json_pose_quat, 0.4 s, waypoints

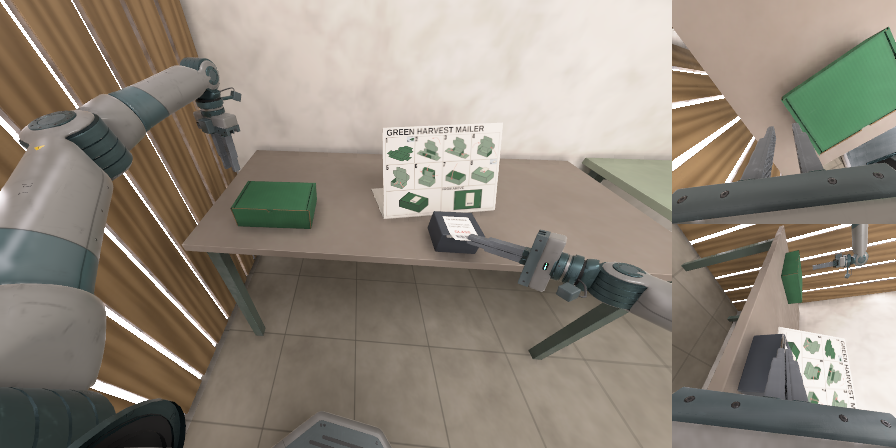R 631 -246 86, 51 83 -23, 34 5 94, 0. L 731 517 163, 0 0 -100, -27 -96 0, 30. Base. Head 13 42. Camera 137 19 527, 72 17 -67, 23 -97 0
{"right": {"position": [0.631, -0.246, 0.086], "rotation": [0.090, 0.311, 0.719, 0.615], "gripper": 0.000}, "left": {"position": [0.731, 0.517, 0.163], "rotation": [0.002, -0.990, 0.138, -0.001], "gripper": 0.030}, "base": [0.000, 0.000, 0.000], "head": [0.228, 0.734]}

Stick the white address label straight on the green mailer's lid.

{"right": {"position": [0.635, -0.246, 0.119]}, "left": {"position": [0.730, 0.517, 0.163]}, "base": [0.000, 0.000, -0.001], "head": [0.239, 0.725]}
